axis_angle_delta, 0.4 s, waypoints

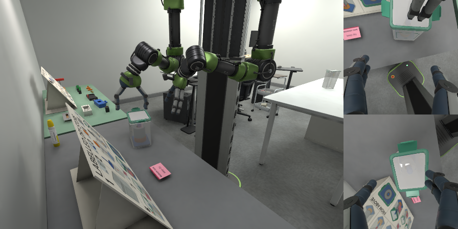R 444 -220 183, 8 1 -100, -73 68 -5, 104, tips 0 -61 145, 12 60 147, -12 60 147. L 333 -83 180, 23 -27 -94, -68 -74 4, 126, tips 0 75 145, 12 -74 147, -12 -74 147. Base. Camera 989 316 457, -79 -48 -39, -51 86 -1

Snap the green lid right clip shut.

right position: 7.0 -9.3 1.1; rotation: -0.03 -0.75 -0.66 15.4; gripper: 10.4; thumb: 0.0 0.0 0.0
left position: 6.8 -8.3 0.6; rotation: 0.74 0.65 0.14 11.7; thumb: 0.0 0.0 0.0; index: 0.0 0.0 -0.1; middle: 0.0 0.0 0.0
base: 0.0 0.0 0.0
